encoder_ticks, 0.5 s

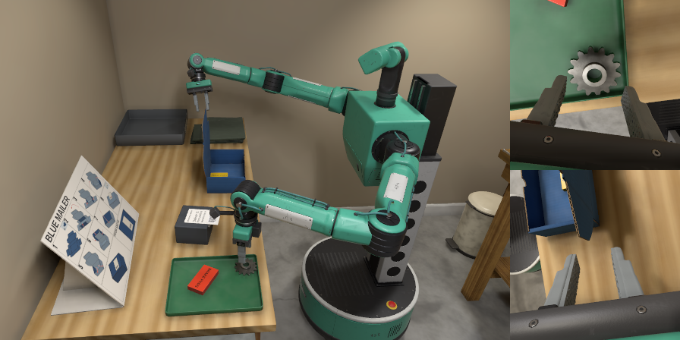R joints 97 29 -75 36 111 -107 -71, 762 -300 236, -12 50 -85, 99 -2 -15, 35. L joints 87 64 -84 90 89 -93 8, 609 454 72, 0 0 -100, -32 -95 0, 60. Torso joints 508. Base. Camera 663 1304 880, -8 -85 -52, -100 8 2
3155,2378,1192,2461,3317,830,1243,35,3041,2775,1091,3077,3057,991,2140,60,508,0,0,2048

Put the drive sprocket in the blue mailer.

3155,2378,1192,2461,3317,830,1243,35,2998,2774,1084,3073,3039,1035,2135,46,509,0,0,2048
